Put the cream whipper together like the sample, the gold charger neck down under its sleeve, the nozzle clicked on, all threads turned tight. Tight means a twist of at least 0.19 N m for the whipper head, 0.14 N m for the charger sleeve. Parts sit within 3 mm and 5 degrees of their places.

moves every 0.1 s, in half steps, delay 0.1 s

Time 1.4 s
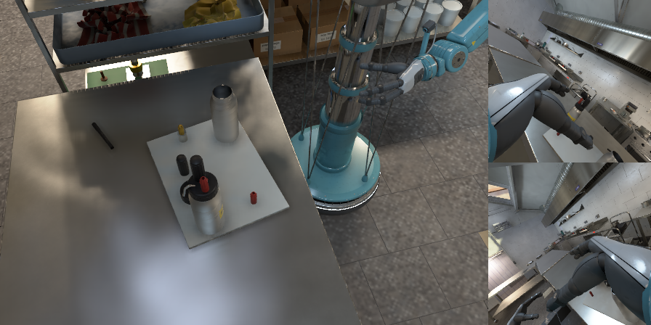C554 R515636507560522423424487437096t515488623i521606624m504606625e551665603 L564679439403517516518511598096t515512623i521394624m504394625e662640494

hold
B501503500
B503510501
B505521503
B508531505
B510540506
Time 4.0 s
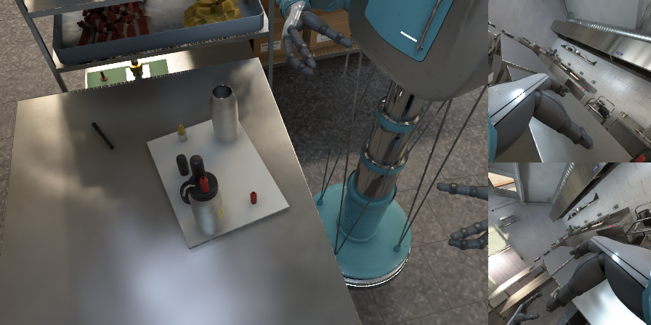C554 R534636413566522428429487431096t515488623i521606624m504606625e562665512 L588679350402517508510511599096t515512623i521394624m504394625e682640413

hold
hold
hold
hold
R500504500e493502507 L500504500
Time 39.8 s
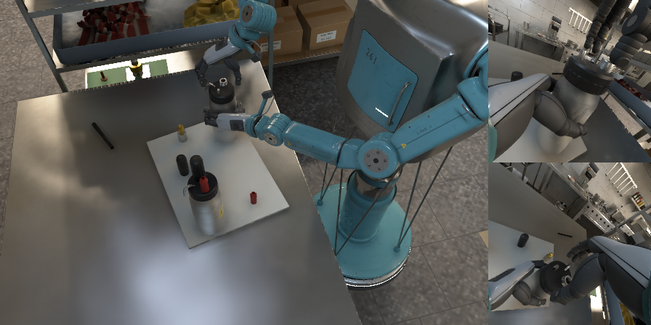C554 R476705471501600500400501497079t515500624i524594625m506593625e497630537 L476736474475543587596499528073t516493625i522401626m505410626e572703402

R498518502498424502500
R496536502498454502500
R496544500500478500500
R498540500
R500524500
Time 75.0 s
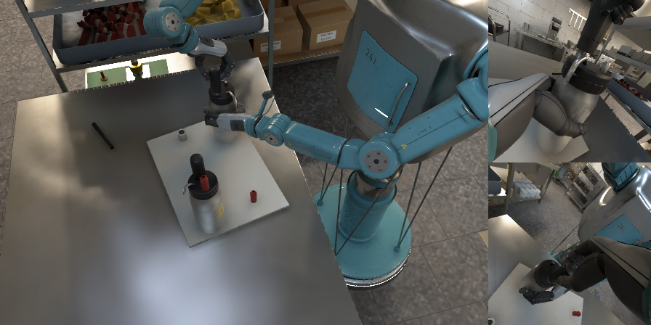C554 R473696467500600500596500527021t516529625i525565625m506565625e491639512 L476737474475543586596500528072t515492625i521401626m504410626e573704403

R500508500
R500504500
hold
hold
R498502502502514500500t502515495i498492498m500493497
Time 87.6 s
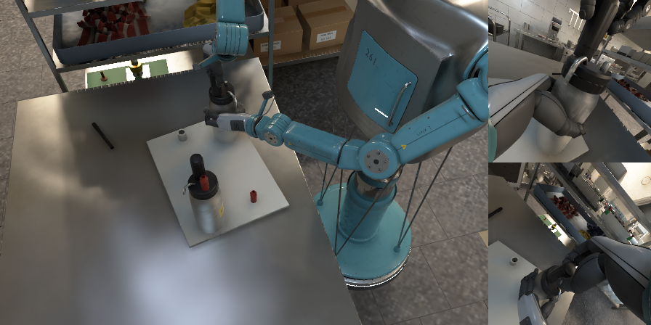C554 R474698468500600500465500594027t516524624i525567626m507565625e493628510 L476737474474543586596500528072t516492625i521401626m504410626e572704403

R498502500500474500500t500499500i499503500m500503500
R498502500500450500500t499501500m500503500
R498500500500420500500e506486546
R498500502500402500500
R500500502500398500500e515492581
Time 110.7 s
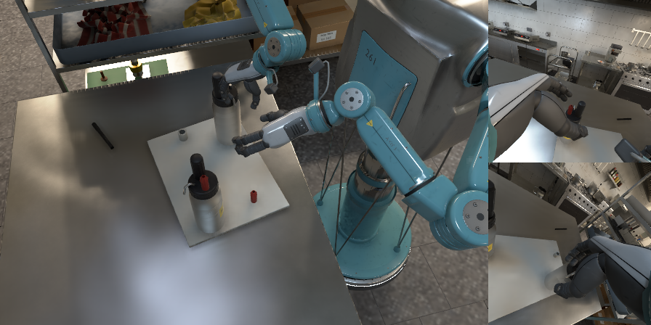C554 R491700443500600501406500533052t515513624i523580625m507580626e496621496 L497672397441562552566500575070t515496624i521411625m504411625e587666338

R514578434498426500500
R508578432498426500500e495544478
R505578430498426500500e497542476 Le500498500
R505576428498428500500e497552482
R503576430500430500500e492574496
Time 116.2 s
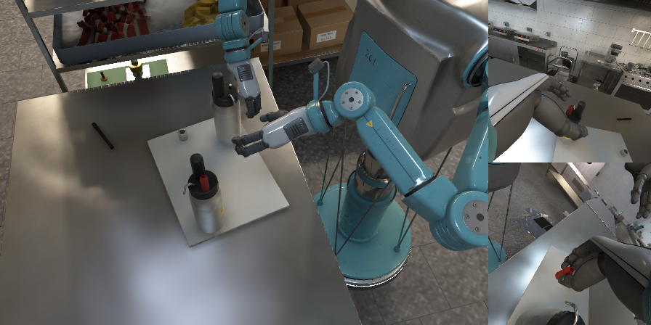C554 R496711453500600500530500405011t515531624i524557625m506556625e497633539 L497671398441562552567500575070t515496624i521411625m504411625e587666338

R454440566500448500500
R444450558502456500500t500510497i499495498
R450470546502466500500
R463494529502476500500
R477512515502488500500
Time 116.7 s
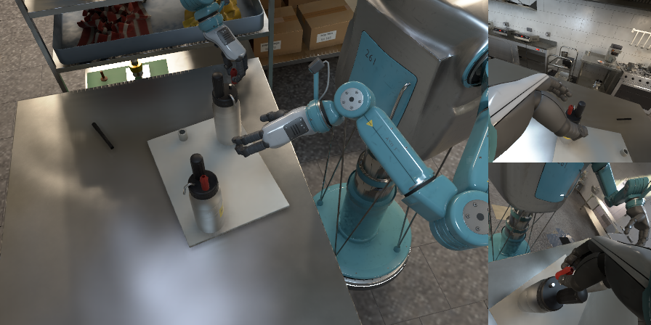C554 R485697470500600499568499427010t515531624i524557625m506556625e500636546 L497671398441562552566500575070t515496624i521411625m504411625e587666338

R492518506502496500500t500507498i499497499m500496498
R498514500
Re498494494
hold
hold
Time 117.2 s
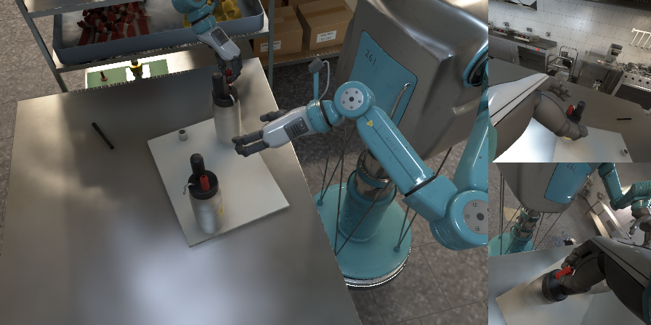C554 R482700472500600500572499431011t515531624i524557625m506556625e499637544 L497671398441562552567500575070t515496624i521411625m504411625e587665338

hold
R502500500
R502502498498500500500
R502506496
R502512496498500502500
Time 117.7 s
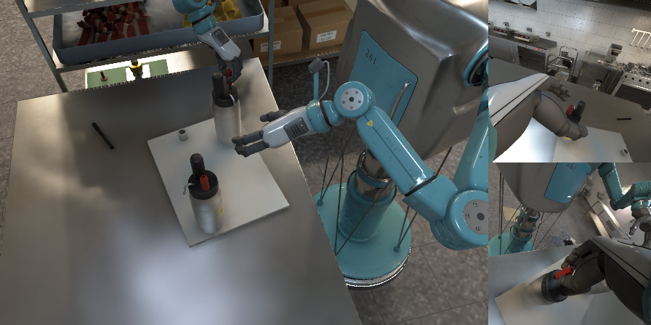C554 R482700472500600499572499431011t515531624i523557625m506556625e499637544 L497672398441562552566500575070t515496624i521411625m504411625e587665338

R502516498
R500516500
R500514500
R500510500
Rt500508498
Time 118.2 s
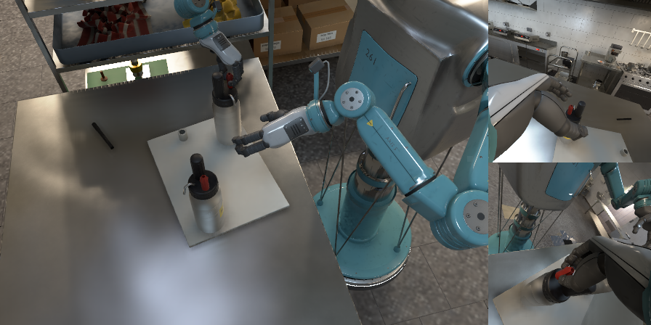C554 R483703471499600498572499431011t515531624i523557625m506556625e499638544 L497671398441562552566500575070t515496624i521411625m504411625e587665338

Rt500509498i499496499m500495498
Rt500510498
hold
Rt501513496i499495498m499494497
R500508502t502521492i498491496m499490495
R500510502t502525491i498489496m499488494
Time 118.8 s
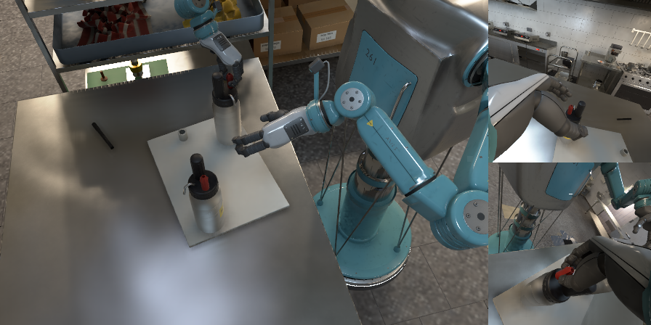C554 R483703471499600498572499431010t515531624i523557625m506556625e499638544 L497672398441562552566500575070t515496624i521411625m504411625e587665338

R500512500i498488496m499487494
R500514502t502524491i498488495
R498518502
R498524502
R500526502
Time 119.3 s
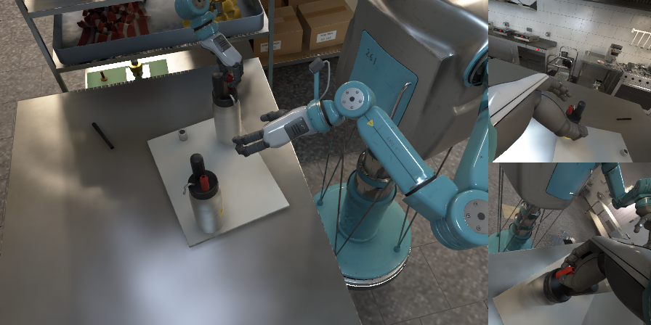C554 R483705471499600498572499431008t515532624i524556625m505555625e499639544 L497671398441562552566500575070t515496624i521411625m504411625e587665338

R500526500
R500524500
hold
hold
R500520502t503523491i498490496m501491495
R500516502t502521493i498491497m501492496
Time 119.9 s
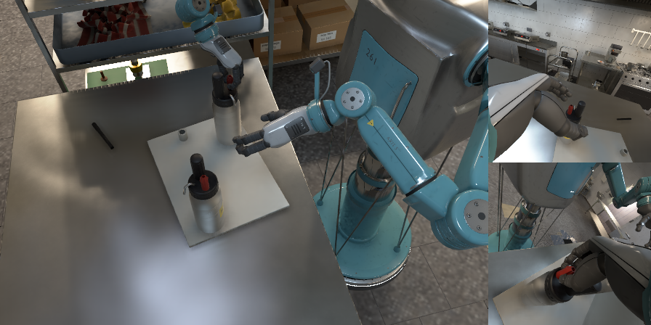C554 R483706471499600498572499431007t515532624i524555624m504553624e499640544 L497671398441562552566500575070t515496624i521411625m504411625e587665338

R500508500t502519493i498492497
R500502502t502518494m500493496
R500498502500500498500t502517495i498492498m500493497
R500496500
Rt501516495i498492497
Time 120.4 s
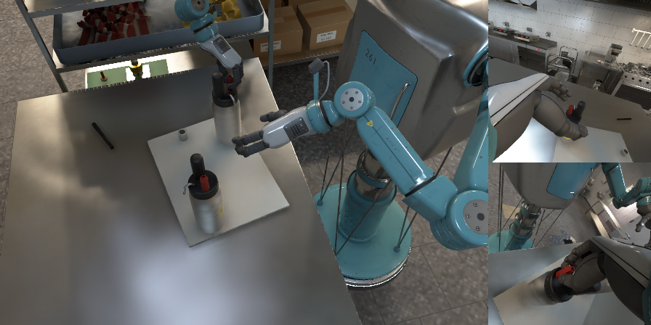C554 R483706471500600498572499431009t515532624i524557625m505555625e499640544 L497672397441562552566500575070t515496624i521411625m504411625e587665338

Rt501515495
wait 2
Rt500508498i499496499m500496498
R500500500t500501500i500500501m500499500
Rt500499500i500501500m500501500
Rt500499500i500502500m500502500
Rt500498499i500502499m500503499
Rt500498500i500503500m500503500
Rt500492500i500510500m500513500
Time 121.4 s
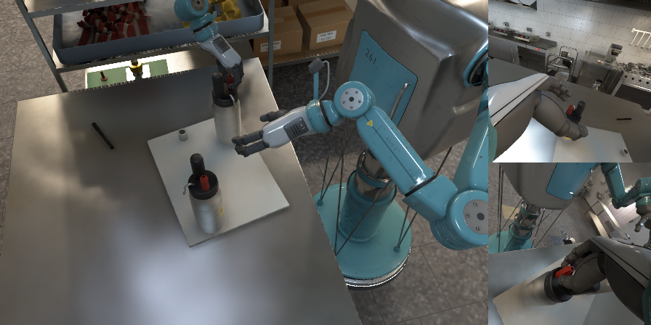C554 R483706471500600498572499431014t515529624i525559625m506558625e499640544 L497671398441562552566500575070t515496624i521411625m504411625e587665338

Rt500488500i499515500m500516500
Rt500484500i499517500m500519500
Rt500483500i499517500m501518500
Rt500489500i500512500
Rt500495500
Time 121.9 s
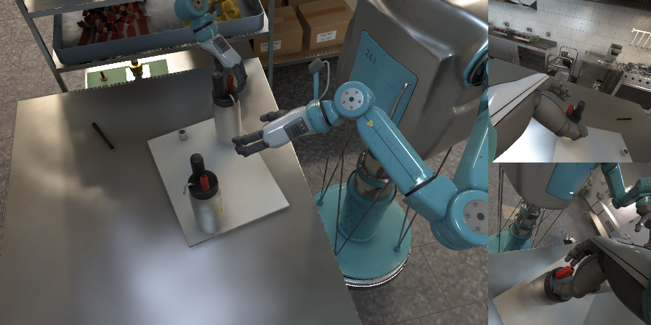C554 R483706471500600498572499431056t515511624i524581626m506582625e499640544 L497671398441562552566500575070t515496624i521411625m504411625e587665338

Rm500502500
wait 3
R500496500
R500488500
R502472502e502484504
R502456502e506476504
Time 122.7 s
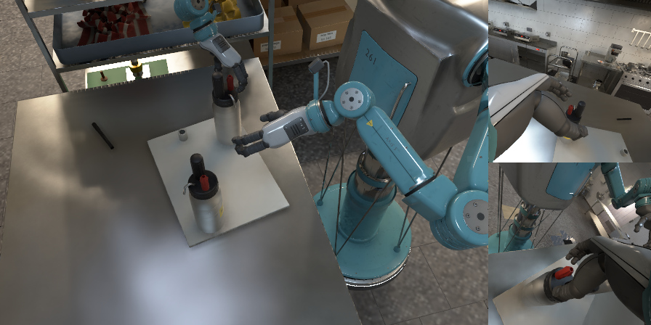C554 R483704471500600498572499431063t515508624i524585626m506585625e499639544 L497671398441562552566500575070t515496624i521411625m504411625e587665338

R500446502500502500500
R498442506498508502500
R497450514496520504500
R495466526490538506500
R493480536484556507500
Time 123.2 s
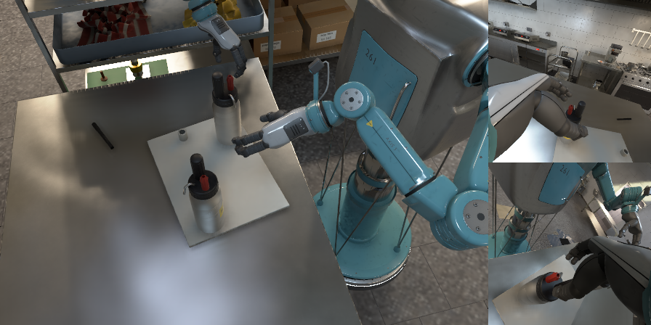C554 R482691473498600496567499426063t515508624i524585626m506585625e502635549 L497672397441562552567500575070t515496624i521411625m504411625e587665338

R490492544480568507500
R488502544478572505500
R485510539476572505500
R481518533474572503500
R477524529470572499500
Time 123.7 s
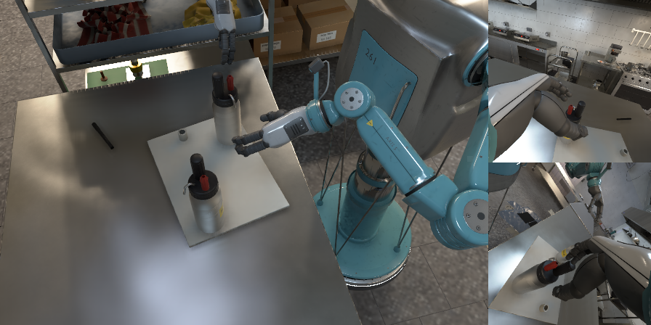C554 R479689483485597483513485402063t515508624i524585626m506585625e522644571 L497671398441562552567500575070t515496624i521411625m504411625e587665338

R477528525470568497500e567538532
R479526521472562495500e553532524
R479522517472556495500
R481524519472554493500e536524511
R481524519472552493500e536546507
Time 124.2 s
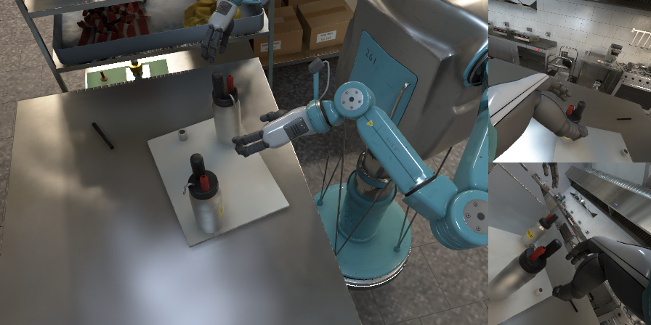C554 R472696489474592470455461419063t515508624i524585626m506585625e538653580 L497671398441562552567500575070t515496624i521411625m504411625e587665338

R481522517472550493500
R481520515474544493500e530562497
R483518515476538493500e512522498
R485518515478538491500e492482502
R485520515474538489500e476460501
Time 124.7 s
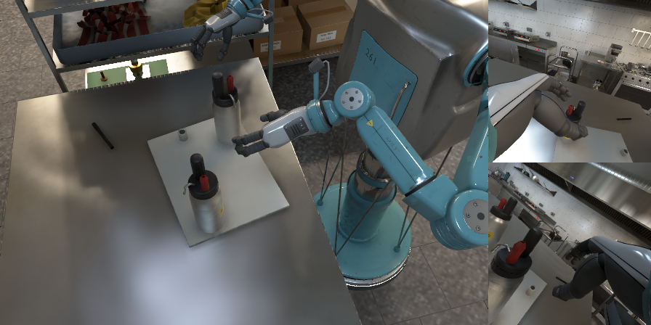C554 R468701493465585461425450457063t515508624i524585626m506585625e545664580 L497672398441562552566500575070t515496624i521411625m504411625e587665338

R481520515470540489500e464456497
R481520515468544489500e456462490
R477522517462550487500
R473528521455554482500
R471532523451556478500
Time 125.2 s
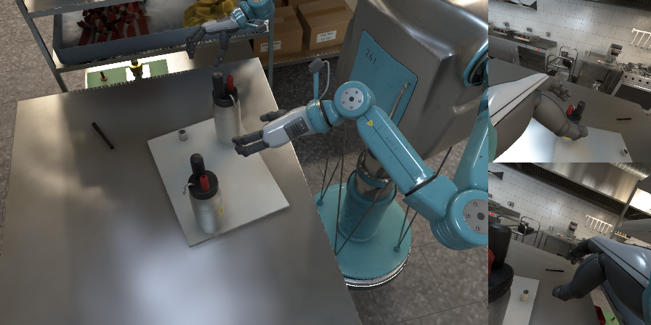C554 R463707497457578454411454504063t515508624i524585626m506585625e535654579 L497671398441562552566500575070t515496624i521411625m504411625e587665338

R469532525449556474500e443482466
R471530523451552474500e459494472
R473528521455546476500e473502479
R482520513467532483500e486506487
R490512508480518491500e500510496
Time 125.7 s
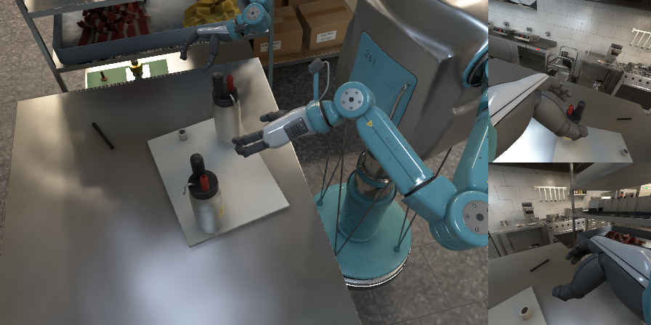C554 R455715503448565444421488560063t515508624i524585626m506585625e522650571 L497672397441562552566500575070t515496624i521411625m504411625e586666338

R496506504490510494500e508516502
R498506506492506496500e510514504
hold
hold
R498498500500500500500
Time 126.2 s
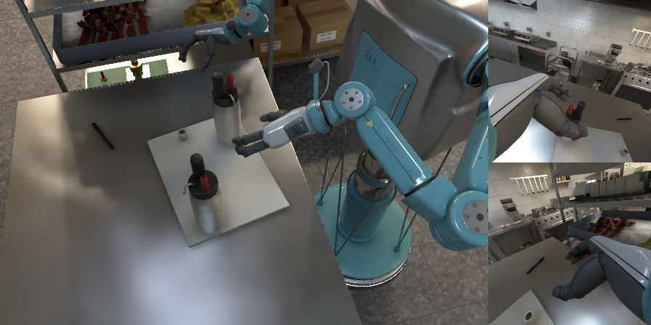C554 R453717504446561442427500568063t515508624i524585626m506585625e522653572 L497672397441562552566500575070t515496624i521411625m504411625e586666338

R500500500
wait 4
R500500498
hold
hold
hold
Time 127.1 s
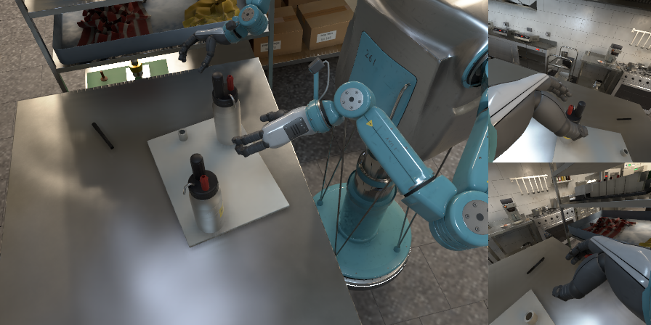C554 R453717504446561442427500568063t515508624i524585626m506585625e522653571 L497672398441562552566500575070t515496624i521411625m504411625e586666338

hold
hold
hold
hold
hold
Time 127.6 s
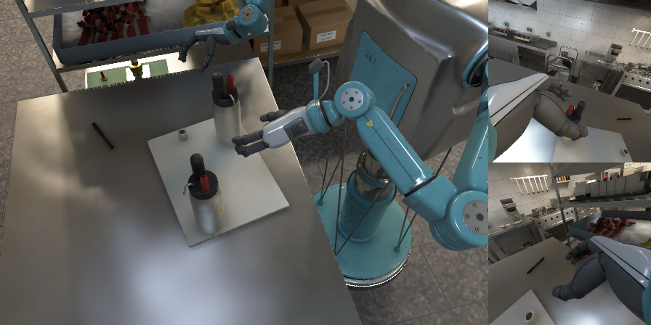C554 R453717504446561442427500568063t515508624i524585626m506585625e522653571 L497672398441562552566500575070t515496624i521411625m504411625e586666338

hold
hold
hold
hold
hold
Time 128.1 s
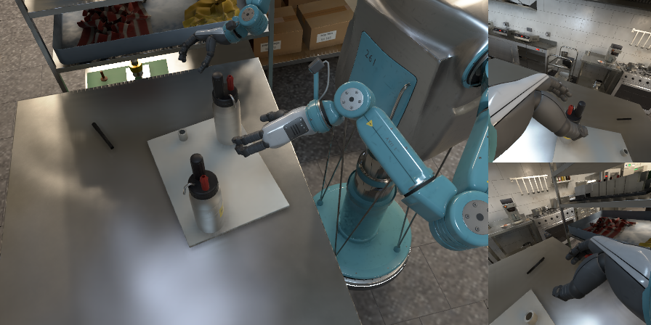C554 R453717504446561442427500568063t515508624i524585626m506585625e522653571 L497672398441562552566500575070t515496624i521411625m504411625e586666338

done
